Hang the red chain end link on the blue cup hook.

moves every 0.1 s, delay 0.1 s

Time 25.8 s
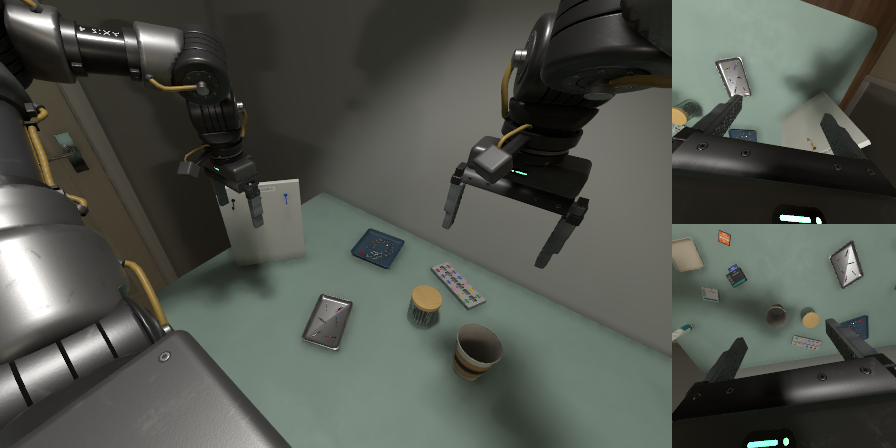C539 R550569319500600500423500564110e559487250 L446595371500600500423500564110e399510334

hold
B501500495
B504500483
R501500500 L501500500 B509500467
R504501500 L504500501 B513499452
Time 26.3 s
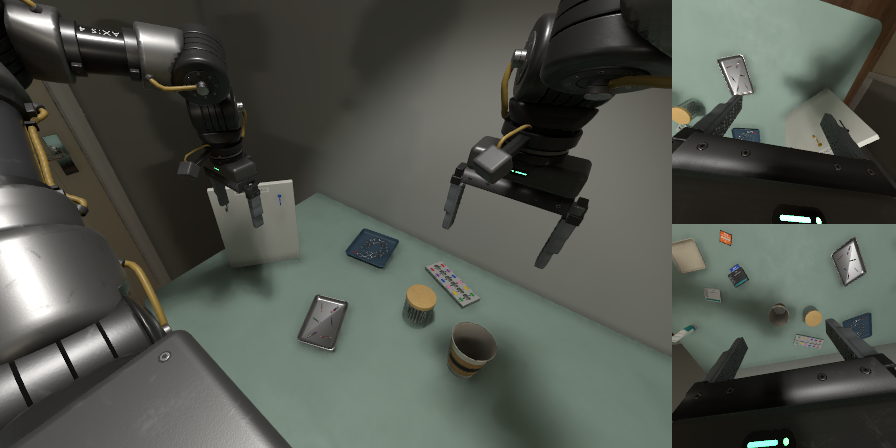C539 R550569320501600500423500564110e561487250 L447595372500600500423500564110e401510335

B515499441
B517499435
L502499499 B518499433
R500499498 B516499436
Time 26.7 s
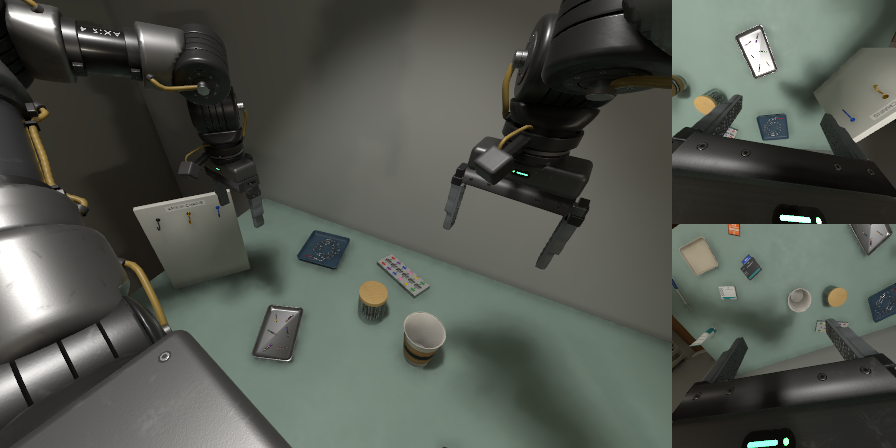C539 R550569319500600500423500564110e558487251 L447595371500600500423500564110e396510331

B514499443
R499499499 B512499453
L498499499 B509500466
B505500482
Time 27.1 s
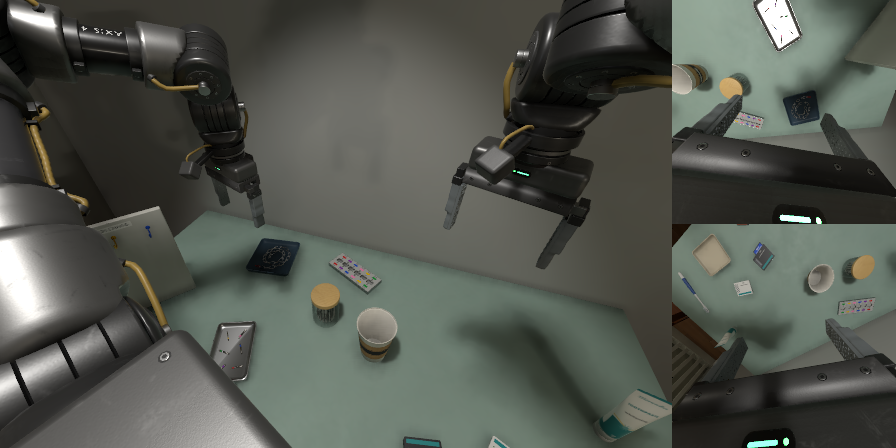C539 R550569319500600500423500564110e559487250 L447595371500600500423500564110e399510334

R497499499 L497500499
L496500498
R497499499
hold
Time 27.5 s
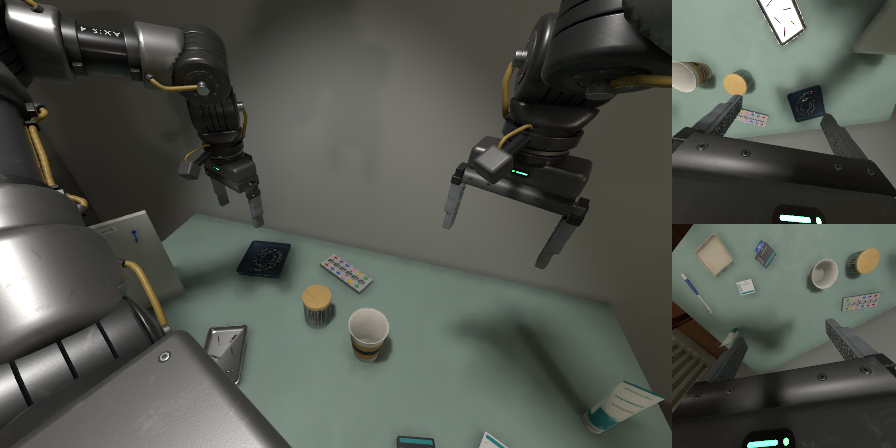C539 R550569319500600500423500564110e560487250 L447595371500600500423500564110e400510335

hold
hold
hold
hold
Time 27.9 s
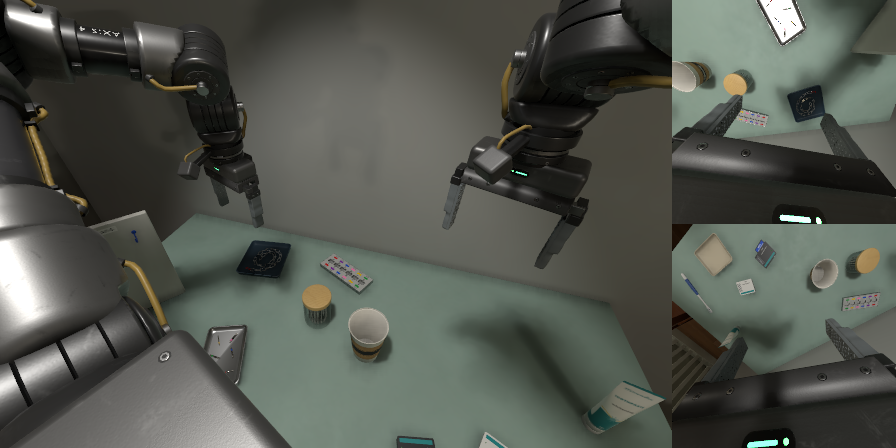C539 R550569319500600500423500564110e559487250 L446595371500600500423500564110e399510334

R499500499
R500505500e500505500 L500504500e500505500
R501512500e500512500 L501512500e500512500
R501519500e500519500 L501520500e500519500
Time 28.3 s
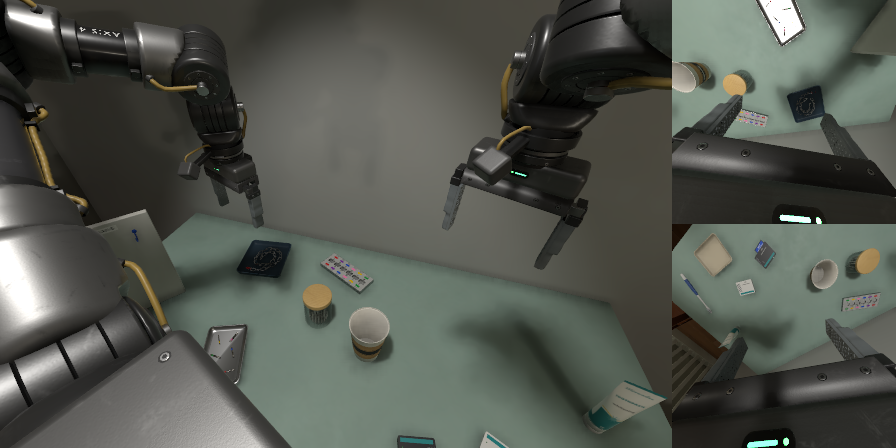C539 R550569319500600500423500564110e559486250 L446595371500600500423500564110e399509335

R500525500e501523501 L500525500e500524501
R500528500e502524502 L500528500e499526502
R500525500e501523501 L500525499e499524501
R500522499e500522500 L500522499e500522500
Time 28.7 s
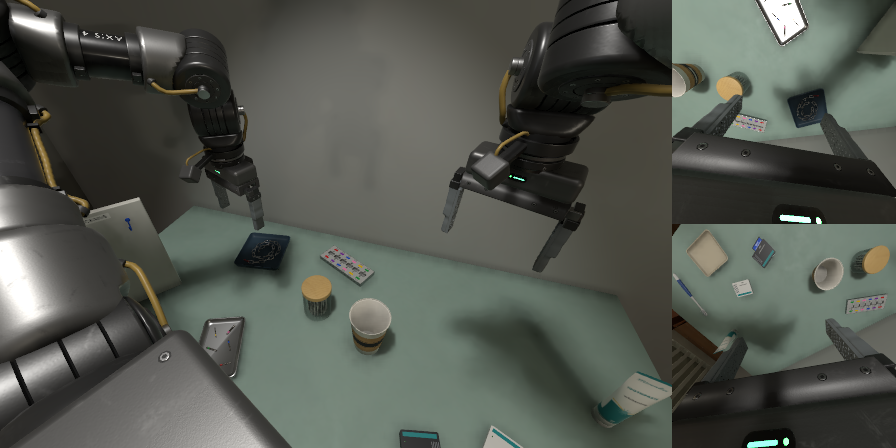C539 R550571319500600500423500564110e560487250 L446597371500600500423500564110e399510335

R500521499e500521500 L500520500e500521499
R500520499e500521500 L500520500e500520500
R500520500e500521500 L500520500e500521500
R500521500e500521500 L500521500e500521500
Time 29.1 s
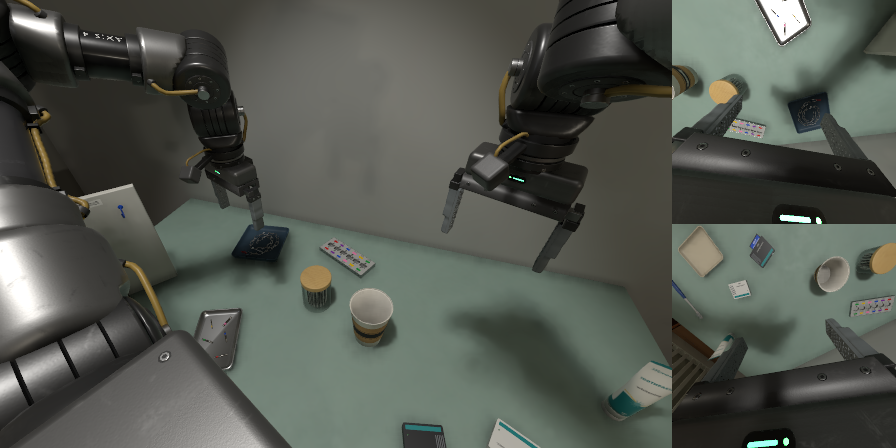C539 R550571319500600500423500564110e560488251 L446597371500600500423500564110e399511335

R500520500e499521499 L500519500e500520499
R500514500e498519498 L500514499e501517498
Re498511498
hold
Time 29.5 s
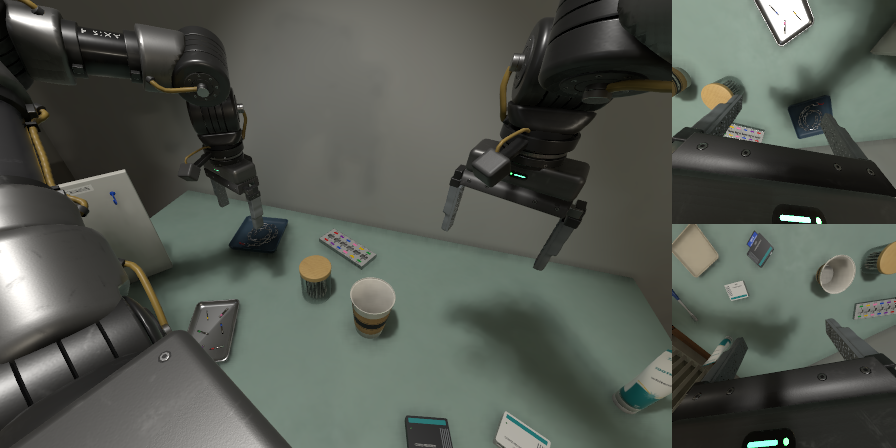C539 R550568319500600500423500564110e559487250 L446595371500600500423500564110e399510334

hold
R501501499
hold
hold
